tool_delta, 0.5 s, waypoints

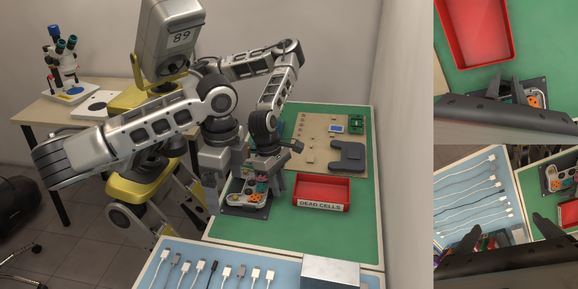R -26 491 588, 0 100 0, 39 0 92, 110. L 114 705 829, 19 97 -17, -66 0 -75, 23. Base. Camera 738, -5 54 84, 100 9 0

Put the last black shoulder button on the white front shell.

R500500500 L495442453488500545496 B500500500
